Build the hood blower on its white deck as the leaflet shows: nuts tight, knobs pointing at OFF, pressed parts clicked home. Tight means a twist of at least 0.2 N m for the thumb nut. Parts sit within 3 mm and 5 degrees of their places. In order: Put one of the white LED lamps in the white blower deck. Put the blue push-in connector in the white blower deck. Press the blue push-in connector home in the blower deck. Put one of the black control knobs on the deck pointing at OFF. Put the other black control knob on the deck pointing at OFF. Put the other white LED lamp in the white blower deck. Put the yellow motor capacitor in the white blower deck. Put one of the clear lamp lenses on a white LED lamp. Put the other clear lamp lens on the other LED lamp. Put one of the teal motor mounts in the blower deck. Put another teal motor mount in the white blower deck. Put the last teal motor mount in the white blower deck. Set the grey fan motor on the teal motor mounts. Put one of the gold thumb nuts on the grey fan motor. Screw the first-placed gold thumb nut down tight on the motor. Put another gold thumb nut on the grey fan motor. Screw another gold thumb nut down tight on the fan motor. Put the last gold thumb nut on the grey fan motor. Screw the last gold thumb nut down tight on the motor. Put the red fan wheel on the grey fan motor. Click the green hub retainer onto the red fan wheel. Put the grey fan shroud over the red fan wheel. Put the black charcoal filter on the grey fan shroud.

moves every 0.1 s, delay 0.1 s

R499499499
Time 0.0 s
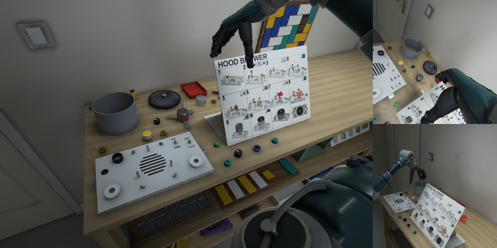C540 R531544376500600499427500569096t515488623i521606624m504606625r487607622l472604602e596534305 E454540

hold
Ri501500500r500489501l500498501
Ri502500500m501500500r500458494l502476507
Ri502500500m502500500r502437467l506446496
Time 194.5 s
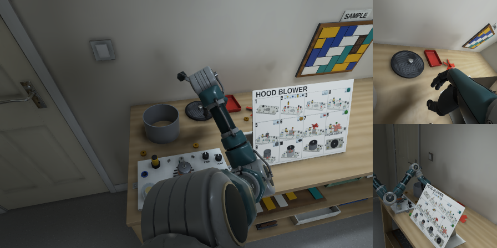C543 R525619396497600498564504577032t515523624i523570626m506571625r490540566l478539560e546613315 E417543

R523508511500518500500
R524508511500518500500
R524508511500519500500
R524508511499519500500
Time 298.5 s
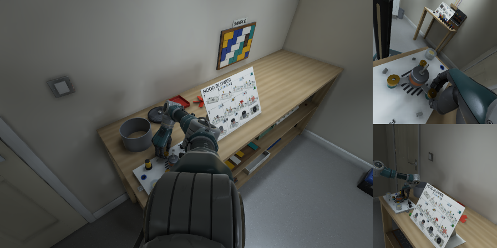C543 R475676386505600493451497413022t511528624i524567625m506563624r491540559l478539553e508598343 E417543

Rt502499500m501502501r500499503l501500503
Rt503499500i500501500m501503501r500500502l500500503
Rr500500502l500500503
Rr500500502
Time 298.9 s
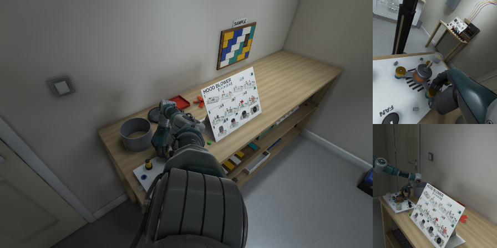C543 R475675387505600493468495406024t513527624i524567626m506565624r491539561l479539556e500596344 E417543

Rr500500503l500500502
Rl500500502
Rm500501501
R502498495t501500500i500499499r499501502
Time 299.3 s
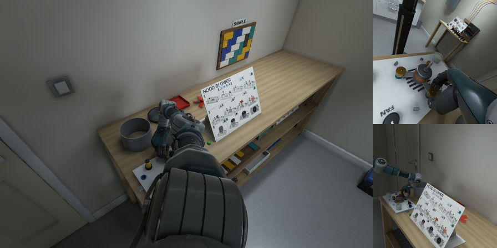C543 R475675387506600493467495406025t514527624i524568626m507566625r491540564l479539558e500596344 E417543

R504497495500501500500t502510498i499494499m499496499r499501500l500500499
R505496495t501501500i500498500m500497500r500500501l500500501
Rt500505501i500494501m500493500
Rt500501500i500499500m500499500l501500501
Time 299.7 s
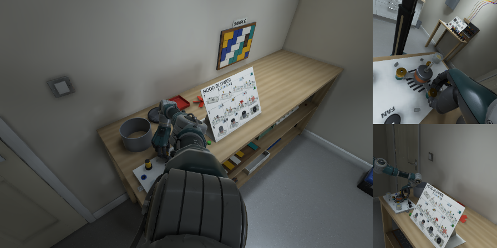C543 R476675386505600493467495406019t515530623i524565625m506565625r490540565l478539559e502597344 E417543

Rt502516495i499493497m500493496r500501498l501500498
Rt504530487i498486494m499486493r500500497
Rt505536482i497482493m499483491l501500497
R501498496501504500500t504534483r500500497l501500497
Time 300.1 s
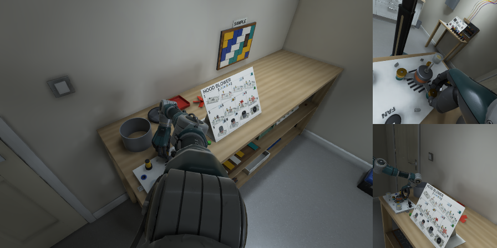C543 R476675386506600493467495406016t515532624i524564625m506564625r490540564l479539558e502597344 E417543

R501497495501511499500t504535483i497481493m499481491r500500497
R502497495501517499500r500500497l500500498
R501497496501519499500t506535483r500500497l500500498
R500497497501519499500t504528488i498487496m501485494l500500498
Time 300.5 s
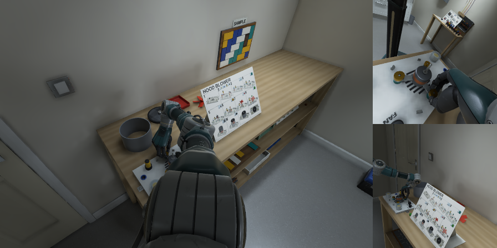C543 R476675386506600493454497411014t515533623i524561624m504563624r491540561l479539555e509598343 E417543

R500497497501519499500t503526489i498490497r500501497l500501498
R500498497502519499500t504530487i498488496m501483493l500501498
R500498497502519499500t505533484i497487495m499481491
R500498498501516500500t507535482i497486494m498479490r499501499l500501499
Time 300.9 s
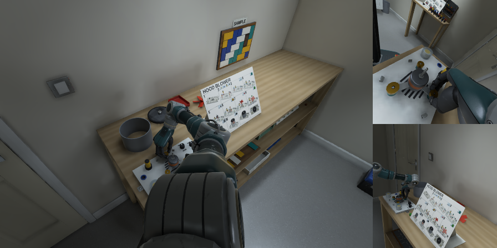C543 R476675386506600493431499428014t513533623i524560625m507564625r491541558l479540553e520600340 E417543

R500498498500512500500l500501499
R499498499501508500500r499501499
R499498499501506499500
R499497498501506499500
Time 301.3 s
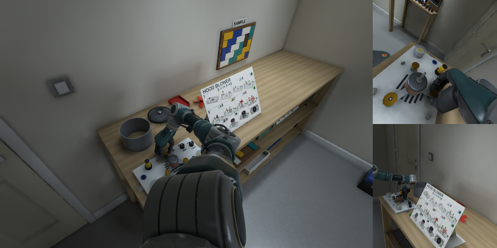C543 R476675386505600493419500442013t513534623i523560625m502563625r490541557l478541551e526602337 E417543

R499497497501507500500i498485493r500502499l500501499e506499499
R499497497501510500500
R499497498501514499500
R499497498501517499500
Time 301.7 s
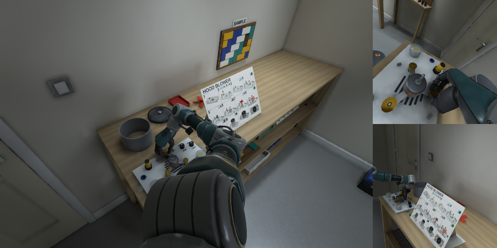C543 R476675385505600494414501449012t512534623i524560624m502563625r490543556l478542551e530603335 E417543

R499497497501519499500
R499497498501520499500
R500497498501519499500
R500497498501519499500t512534483i497487495m503480490
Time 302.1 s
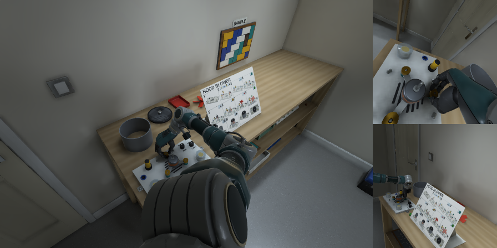C543 R476675385505600493403503475011t510534623i524559624m502563625r490543555l478542550e537605330 E417543

R499497498501519498500
R499497498501517498500
R499497499501512499500
R500497499501508500500t513534483i497486494m505479489e504498499
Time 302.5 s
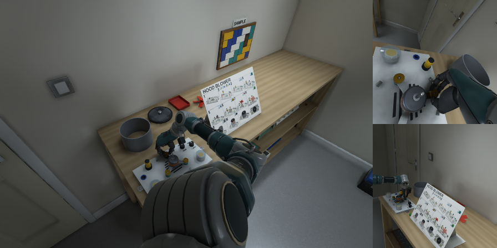C543 R476675385506600493400506501011t509534623i524559624m500563625r490543555l478542550e542607325 E417543

R500497499501507500500
R500497498500507499500
R500497497500507499500t513534483i495485494m498479490
R500497496500505499500
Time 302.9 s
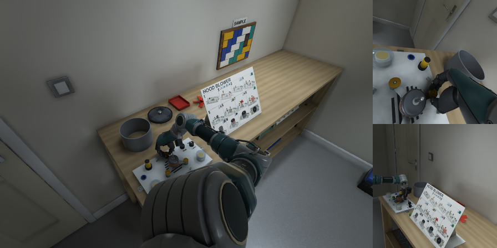C543 R476675385505600493401506512013t510534623i526559624m509565625r490543555l478542550e545606323 E417543

Rt514535482
hold
Rt516535482m497477488
R501499498500500500500
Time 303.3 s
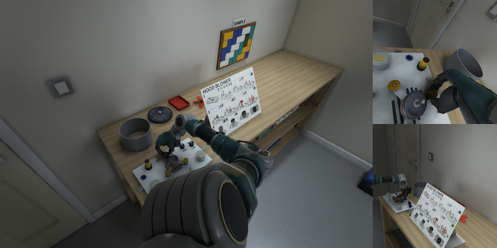C543 R476675385505600493402506516013t509534623i524560625m509566626r490543555l478542550e545606323 E417543

hold
R504504498t503521488i498487494m494481492
Rt502517491m495483493
Rt502516492m496485494l500500501
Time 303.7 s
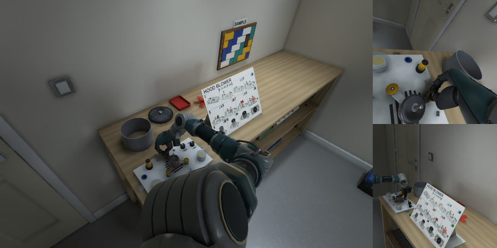C543 R475674385504600494401505516000t518551617i522556623m510559623r490543555l478542550e546606324 E417543

R506504501t502506497i499493497m498491496r500498502
R504504500500496498500t500488504i500503500m497500499r500498504l501498505
R504504500499479499500t499476507i501510502m498507502r500498509l501496506
R505504499498461501500m499509502r500499505l501498507
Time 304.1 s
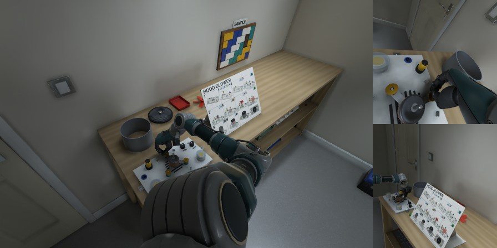C543 R475673386504600494401505514000t516550618i523557624m507559624r490542557l478541552e545606325 E417543

R503504498497452502500t498478506m500508502
R503505497497451502500t497479504m500503500r500500502l501500502
R503506498497451502500t496478504l500500501
R504507498497451502500t495477504m500499500r500500502
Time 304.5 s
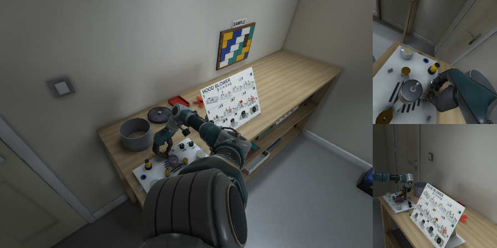C543 R474673386505600494411501454013t518538621i524566625m506568626r490541563l479539559e530602336 E417543

R504507499498453502500t494477504r500500502
R504507500498457502500t493482504i500498500m500498500
R503506500498471502500t494491504i500495500m500495500
R502506500499487501500t494492504m500495500
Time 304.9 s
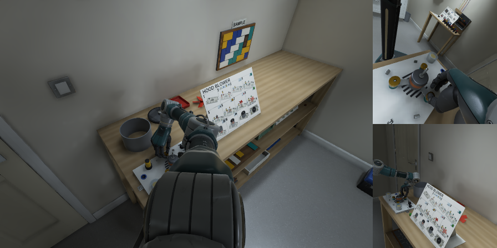C543 R475673387505600494459497409014t521537621i524566625m506566626r490540566l478539559e508597346 E417543

R502506498t494493504
Rt494491503i499498499m500498499
Rt495494502i499496499m500496498r500500499l501500499
R500506496499501500500t495494502r500500498l501500498
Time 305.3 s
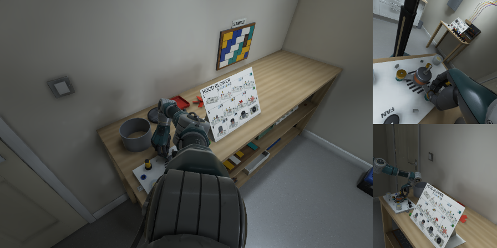C543 R475673387505600494469496405004t521542621i524561625m506562626r490540566l478539559e503596345 E417543

R500506496500513499500t495495502r500500497
R500506495501529498500l500501498
R501506495502540497500r500500498
R501507496502549497500t495497501i500499500m499497499
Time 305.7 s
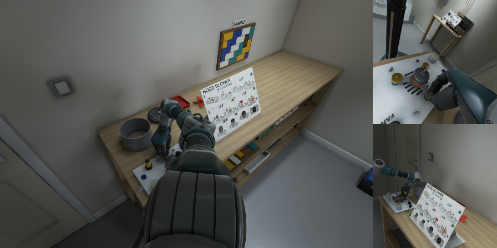C543 R475673387506600494450497413003t521541621i523557624m507560624r490540563l479539557e511597344 E417543

R501506496503555497500t496499501m499497499r500501498l500500498
R502506496503557497500t497501500m500497499r500501498
R503505497502552497500i500498499r500500498l500500498
R503505498501533499500t500498501i500501500m501500500r500499500l501500500
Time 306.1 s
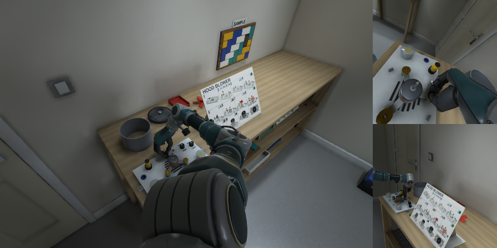C543 R475673386506600494408503461002t517540621i523556624m506559624r490541562l478540556e535603333 E417543

R502505498501509500500t501491503i500507501m500504501r500500502l500500502
R502506497499478501500t501488503i501511502m500506501r500500502l500500503
R501506497497455502500t500486503m499506501r500500502l500500503
R502507497497444502500t500484503r500500502
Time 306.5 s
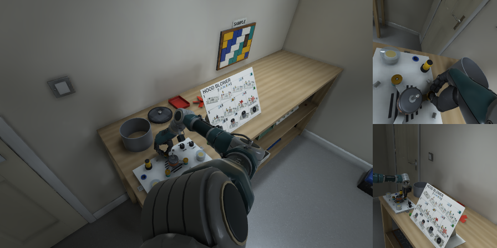C543 R474673386505600494401504486008t515540621i523562625m507563625r490541562l478540556e539604331 E417543

R503507498497444503500t498482504i500501500r500500502
R504507498497449503500t496482504r500500502l500500501
R504507499497454502500t494480504r500500502
R504507499498464502500t494492504i500495500m500495500l500499501
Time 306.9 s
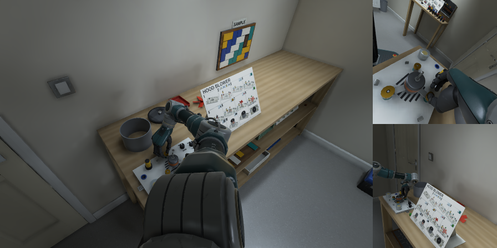C543 R474673387505600494439498421014t520537622i524566626m506566626r490541565l478540558e516598343 E417543

R503506499498480501500t495496502i499496499m500496499
R502507498499500500500t496506498i499491497m500492496r500500497l501500498
R501507496501521498500t497517493i498486495m500487494
R501506494502535498500t498518492i498487495m500487494l501501497
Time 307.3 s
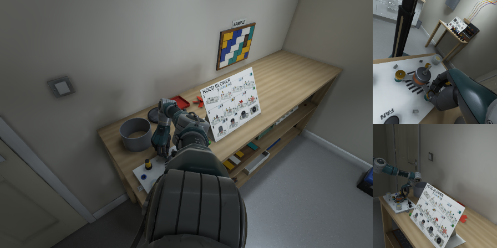C543 R475673387505600494464496407004t521542620i523561624m506561624r490541565l478539559e504596345 E417543

R501505495503544497500r500500497l501500498
R502504498503551497500t501509496i499493498m499491497l500500498
R503503499503555496500t500502499i499495498m499495498r500500497l500500498e557510472
R504502499503556496500t499496502i500497499m499499500
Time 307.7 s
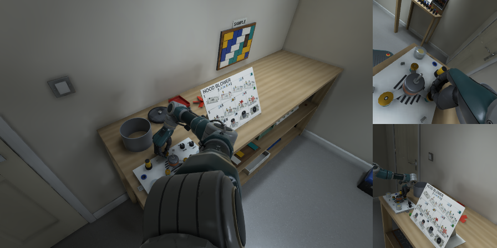C543 R475674386506600494417501444000t518550617i523557623m506556622r490541561l479540556e527600339 E417543

R504502499502543498500t499494503i499498500m500499500
R504502499501522500500t498491504i500501501m500501501r500500502l500500502
R503503499500493500500t498482505i501509502m500507502r500500504l501498503
R503505498499465501500t498480504i501510501m500508501r500499504
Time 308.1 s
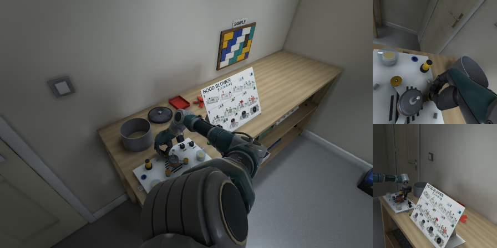C543 R475673386505600493400505498000t517546619i523557624m506559624r491540560l479540554e542603329 E417543

R502505498498449502500t498478505m500509501r500499503l500499502
R503506498497445503500t497477504m500504500
R504506498497447503500t496476505r499500502l500500501
R505506499497452502500t494475504m500499500l500501501
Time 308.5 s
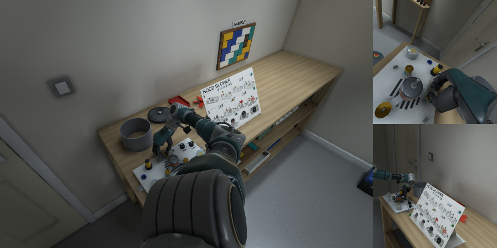C543 R474673386505600494419500441014t519538621i524567625m506568625r491539565l479538558e526600340 E417543

R505506500498457502500t492472505r500501501
R504505500499472501500t491470505l500501501
Rt491469505
Rt490469504
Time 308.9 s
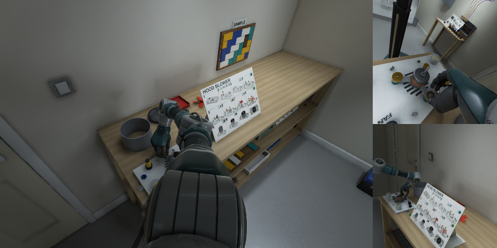C543 R475673387505600494464496407016t520536621i524567625m506567625r490540566l479539559e505596346 E417543

Rt489469503
Rt489469503
Rt489468502
Rt491476503i500499500m500499500
R503507501t496490503
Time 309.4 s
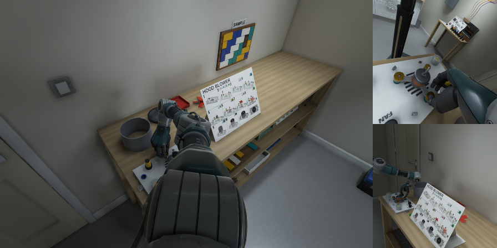C543 R475673387506600494466496406018t518534622i524567625m506567625r490540566l479539559e504596347 E417543

R504508502t498503500i499495499m500494498r500500498l500500499
Rt499513496i499489497m500489496r500500497l501500497
Rt501523489i498483494m499483493
R502505495t500519491m499485494r500500497
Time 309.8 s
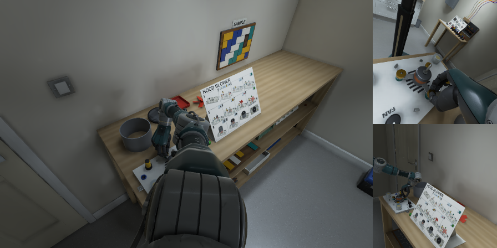C543 R476673388506600494466496406006t518542620i523562624m506564624r490540564l479539558e503595346 E417543

R502505496500500500500t501513494i498490497r500500497l500500498
R503504499500506499500i498492497l500500498
R503503499501514499500t502508496i498491497r500500497l500500498
R503503499502518499500t502509495r500500497l500501498
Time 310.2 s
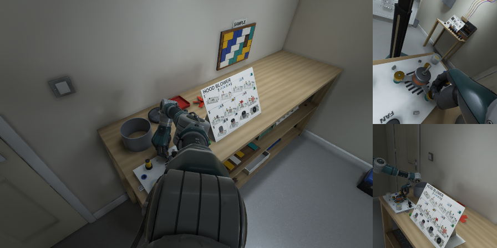C543 R476674387506600493461495408000t517552616i522557623m505559622r491540561l479539555e504596346 E417543

R503503499502519499500t502510494i499490496m500489495l500501498
R503503499501515498500t503510494m500488495r499501498l500501498
R503503499501510499500t502509495r499501498l500501498
R503503500501507499500t501502499i499494498m500492497r500501497l500501498
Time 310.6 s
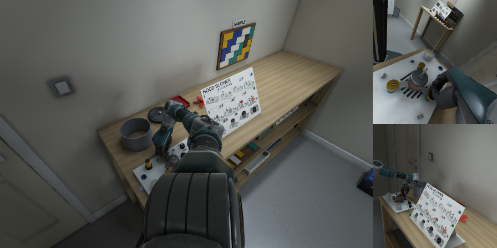C543 R476674386505600493440497420000t516553616i523557623m506559623r490541558l479541552e514598344 E417543

R503502500501507499500t500494502i500499500m500496499l500501498
R503502500501507499500t499487505i500503501m500500501r500501498l500501498
R503502499501507499500t499480506i501507502m500504501r500501498l500501498
R503502498501510499500t499485506i500505502m500502501r499502500l500500501
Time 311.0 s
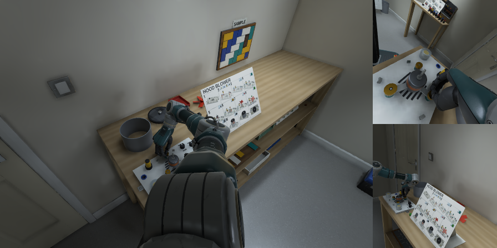C543 R476674386505600493432498426000t516548618i523559624m506561624r490541555l478542550e518598342 E417543

R504503497501515498500t499488504i500503501m500501500r499501503l501499503e519501495
R504504497501518498500t498494504i500497500m500497500r500500505l501498505
R504504497501519498500t499496503i500495499m500496499r500499505
R504504497501517499500t500497502m500496499l500499503
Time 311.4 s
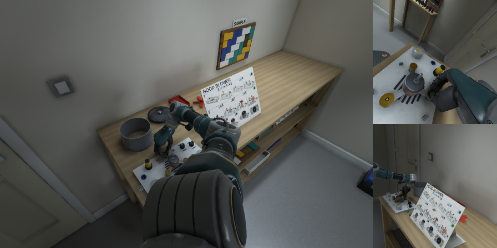C543 R475673386505600493418500443003t516543620i524562625m506561624r490542558l479541553e526598340 E417543

Rt500495503m500498500r500499502
R504505497500503499500r500499502
Rl501500501
Rt500496502m500497499
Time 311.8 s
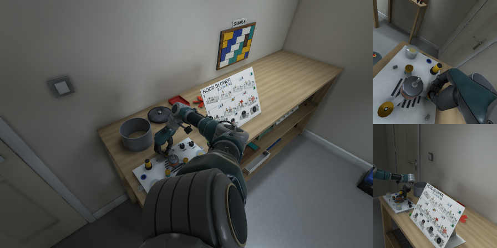C543 R475673387505600493411501453001t515543621i524559624m506561625r490541561l478540555e531599338 E417543

R500499499500500500500i500499500r500500501
hold
Rt500498501l500500501
Rt500501500i500499500m500497499
